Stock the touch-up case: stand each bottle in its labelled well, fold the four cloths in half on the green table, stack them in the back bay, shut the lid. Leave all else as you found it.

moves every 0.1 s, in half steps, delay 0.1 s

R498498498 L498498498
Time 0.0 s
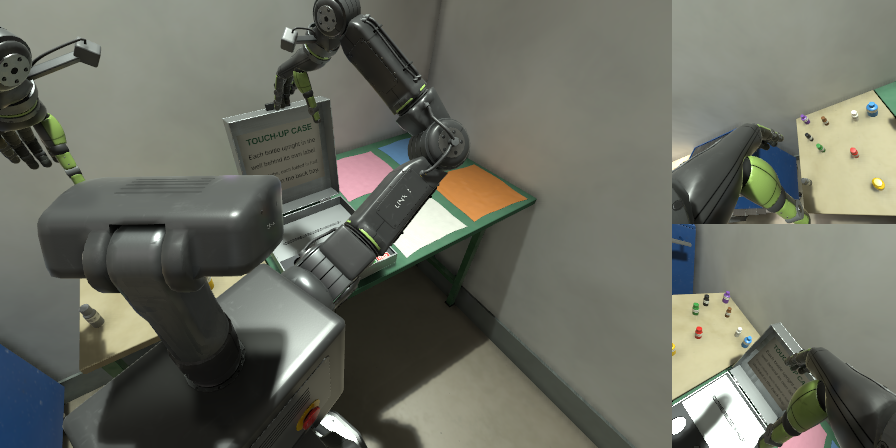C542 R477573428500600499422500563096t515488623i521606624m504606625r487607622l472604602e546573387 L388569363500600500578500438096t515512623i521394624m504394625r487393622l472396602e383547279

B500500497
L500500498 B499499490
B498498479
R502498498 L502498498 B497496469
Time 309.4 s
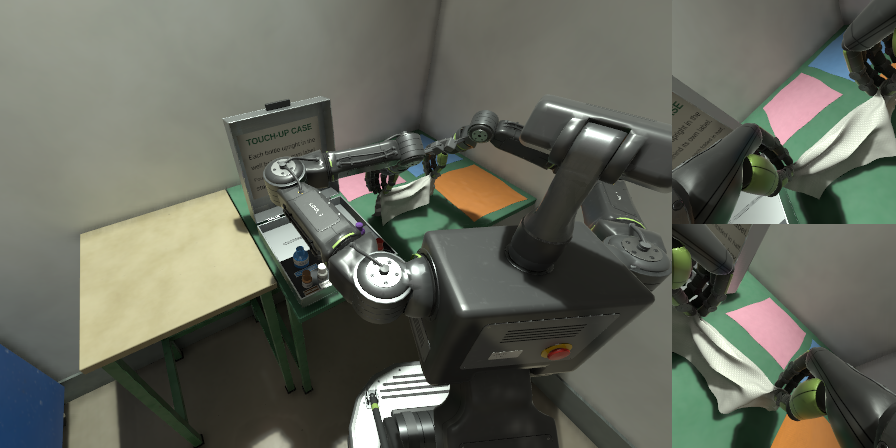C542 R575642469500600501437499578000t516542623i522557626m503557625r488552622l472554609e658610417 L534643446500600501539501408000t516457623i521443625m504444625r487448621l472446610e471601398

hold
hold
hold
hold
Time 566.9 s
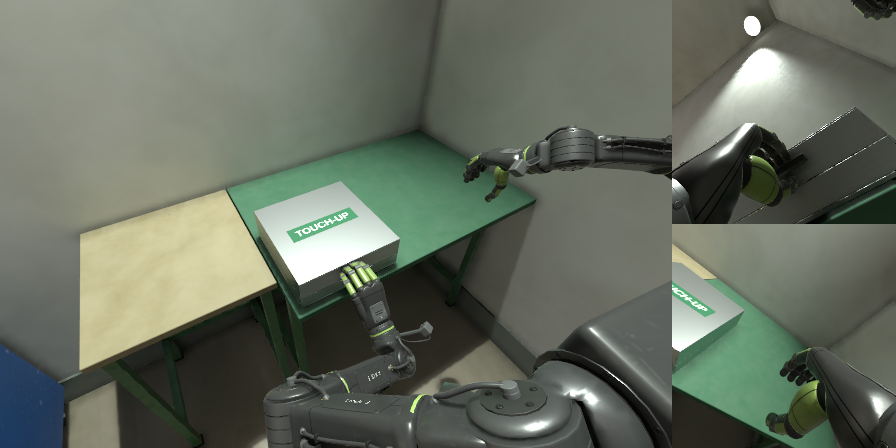C542 R587616415490598518453480586055t515512624i521582626m504582625r487582622l473584609e680581383 L511656378456516588508599486025t515473624i520432625m505434625r487432622l473431609e484633292

Rt500495500i500505500m500505500r500505500l500505500 L511494481t500505500i501496500m499494500r500496500l500495500
Rr500504500 L512494477t500504500i500498500m500497500r500497500
Rt500494500i500506500m500506500r500506500l500503500 L512494477t500506500i500497500m500496500r500495500l500495500
Rl500503499 L512494479
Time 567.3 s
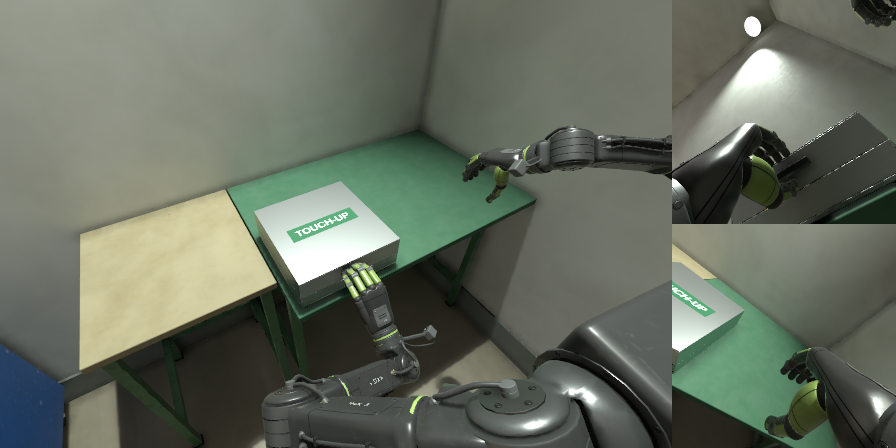C542 R587616415490598518453480586064t514507625i521586626m504586625r487587622l473590609e680581383 L513655374456516588508599486035t515477624i521427625m504427625r487428622l472426609e484633290

Rt501495500i500505500m500505500r500505500l500504498 L510492479t500506500i500495500m500495500r500495500l500495500
L508490479500500498500t500504500e497502482
Rt500496500i500503500m500503500r500503500l500504498 L507490481498500498500t500505500i500494500m500495500r500494500l500494500e496502478
Rr500502500 L505490482496500498500
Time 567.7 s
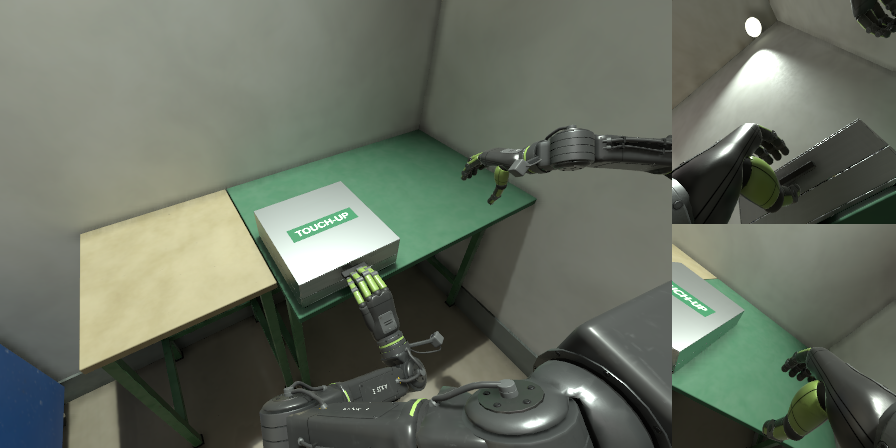C542 R587616415490598518453480586075t515502625i521592626m504592626r487592622l473591608e680581383 L516653370456516588509599486046t515483624i521423626m504423626r487423622l472421609e483634287

Rt500497500i500503500m500503500r500503500l499506498 L503488484496500498500t500506500i500495500m500495500r500494500l500495500
L503488484496500496500l500497500
Rt500498500i500503500m500503500r500503500l499505498 L503490484496500496500t500506500i500495500m500494500r500495500l501497500
L503488484496500498500
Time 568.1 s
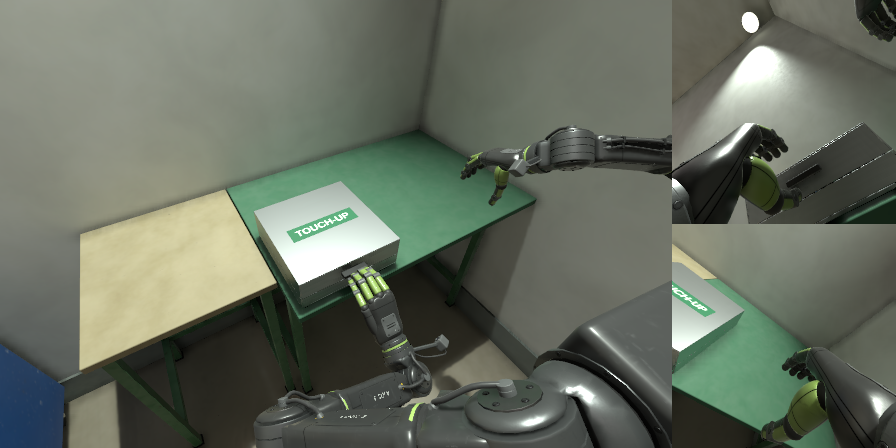C542 R587616415490598518453480586082t515498625i521595626m503595626r487595622l473595607e680581383 L516651366456520587510598483056t515489624i521418626m504418626r487417622l472415610e482633284

Rt500497500i500503500m501503500r500503500l500503499 L501488484496502498500t500505500i500494500m500494500r500495500l500495499
Rt500498500 L501488484496502496500t500504500
Rt500497500i500502500m500503500r500503500l500503499 L501488484496500496500t500506500i500494500m500495500r500494500l500495499
L501488484496498498500l500496499
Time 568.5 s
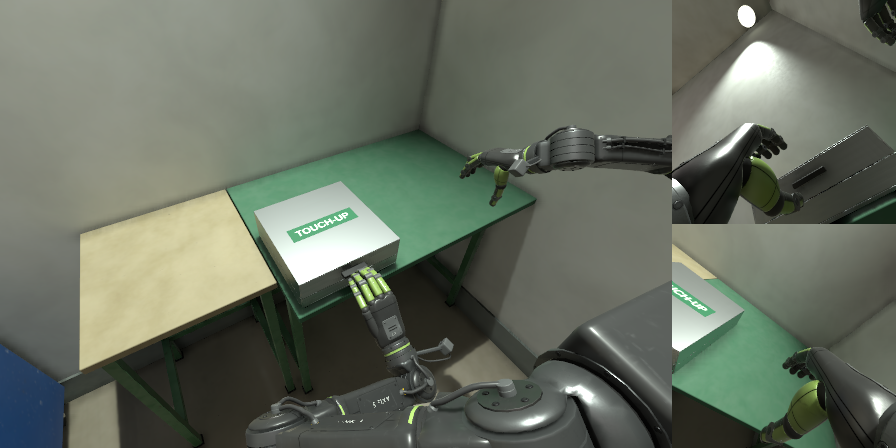C542 R587616415490598518453480586088t515496624i521598626m504598626r487598622l472598606e680581383 L517649363457524587512597479068t515494624i521412626m504411626r487412622l472410609e480631281

Rt500498500i500502500m500503500r500502500l500502499 L503486486496500498500t500506500i500495500m500495500r500494500l500495498
L503486486496500496500
Rt500498500i499502500m500502500r500502500l500503498 L501488484496500496500t500506500i500495500m501494500r500495500l500495498
L501488484496500498500
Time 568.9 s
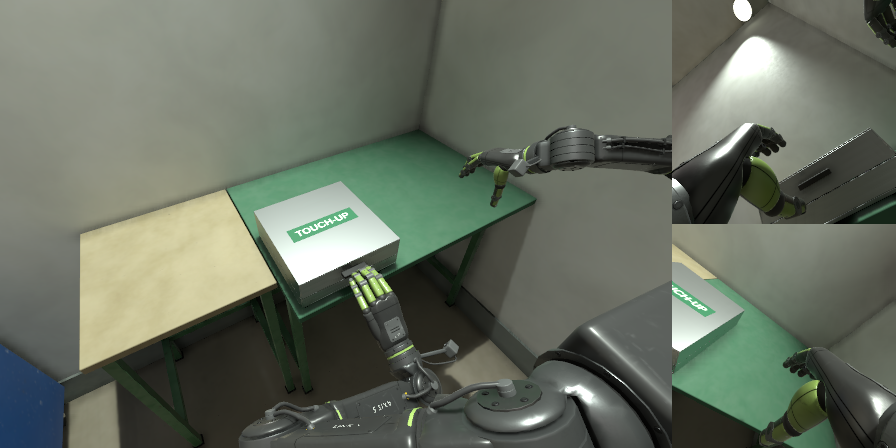C542 R587616415490598518453480586093t515493624i522601626m504601626r487601622l472600605e680581383 L517647360457528586515596476079t515501624i521406626m503406626r487405622l472405607e478630279

Rt500498500i500502500m500502500r500503500l500502499 L501488484496500498500t500505500i500494500m500494500r500495500l500496498
Rt500498500 L501488484496500496500
Rt500498499i500503499m500503499r500503500l499504498 L501488484496500496500t500505499i500495499m500495499r500494499l500496498
Ri500503499m500502500 L503486484496500496500
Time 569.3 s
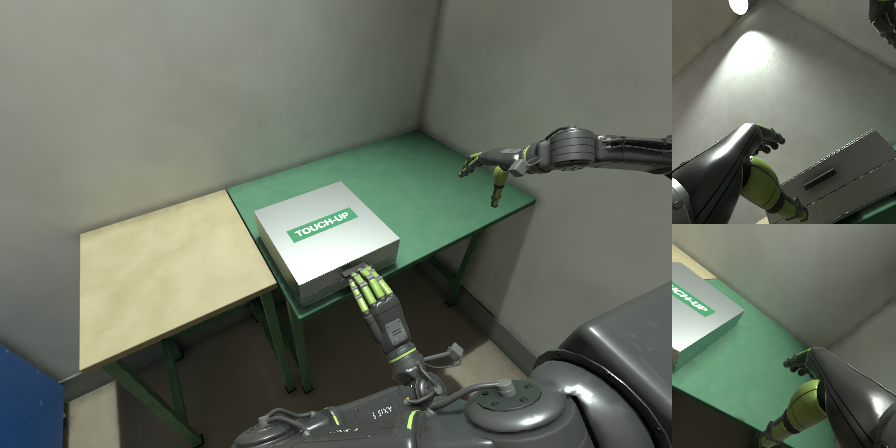C542 R587616415490598518453480586096t515491624i521602626m504603626r487604622l473601604e680581383 L517645357458532585517595472092t515507624i521399626m504400626r487400622l472401605e477628276

Rt500497499i500504499m500503500r500503500l500503499 L503486484496500498500t500505499i500496499m500495500r500494500l499495497
L501488484496500498500e492488497
L501492488496500498500l500498499
L502494494m500499500
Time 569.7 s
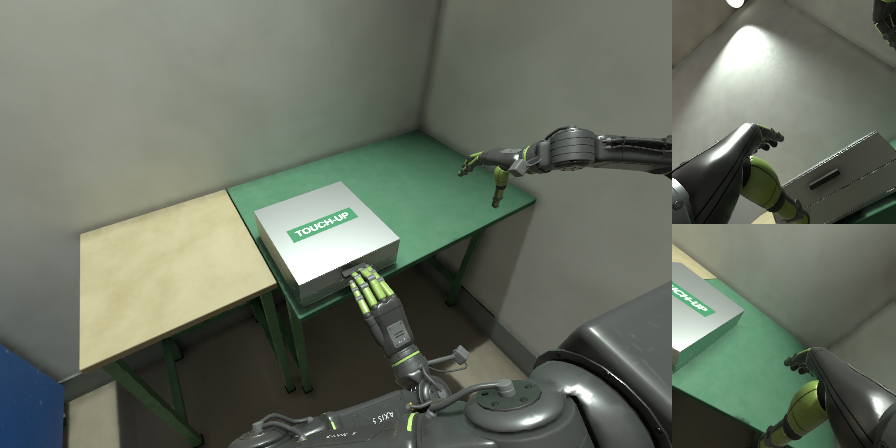C542 R587616415490598518453480586096t514488623i521605625m504606625r487607622l472603603e680581383 L517643353459536584518593469096t515512623i522395624m504395625r487393622l472398603e476626275

hold
L500498498
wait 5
R500498496
hold
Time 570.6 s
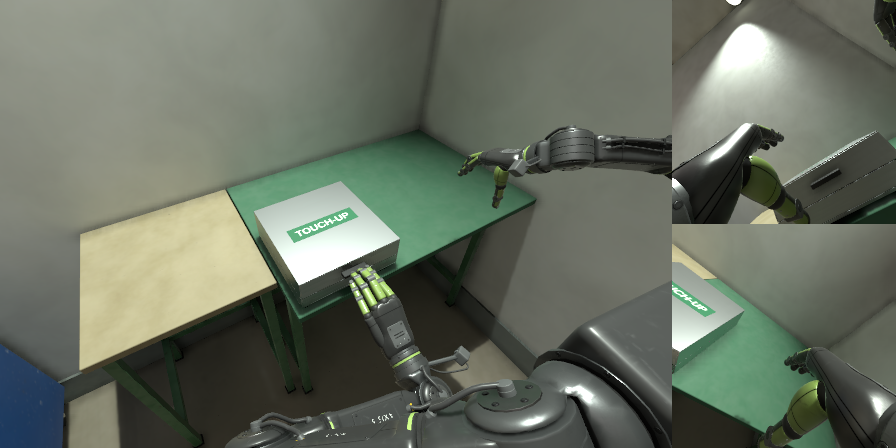C542 R587616415490598518453480586096t515488623i521606624m504606626r487607622l472603603e680581383 L517642353459537583519593468096t515512623i522395624m504394625r487393622l472396602e475626274

hold
hold
hold
hold
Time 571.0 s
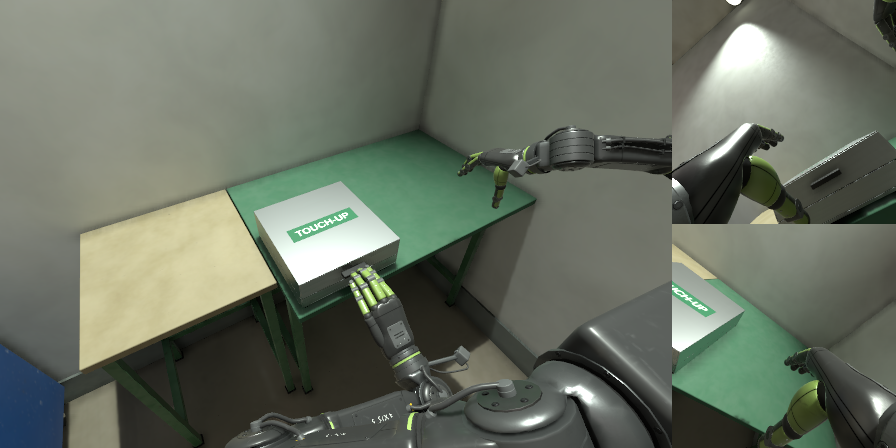C542 R587616415490598518453480586096t515488623i521606624m504606626r487607622l472603603e680581383 L517642353459537583519593468096t515512623i522395624m504394625r487393622l472396602e475626274

hold
hold
hold
hold
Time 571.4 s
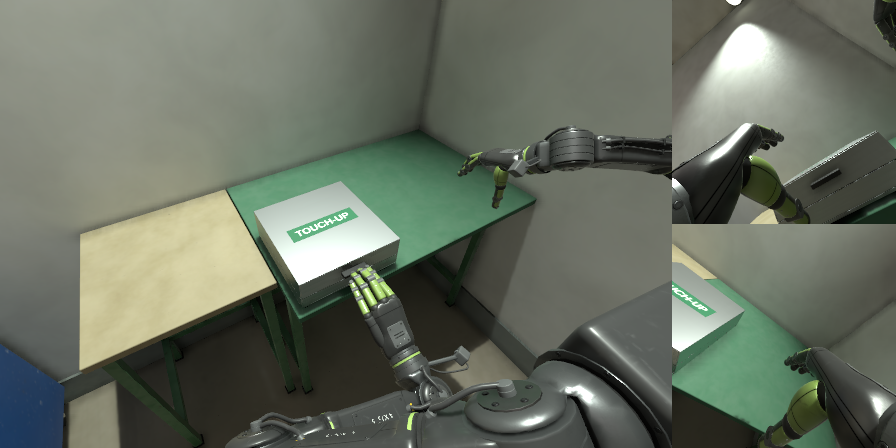C542 R587616415490598518453480586096t515488623i521606624m504606626r487607622l472603603e680581383 L517642353459537583519593468096t515512623i522395624m504394625r487393622l472396602e475626274

hold
hold
hold
hold
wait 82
done
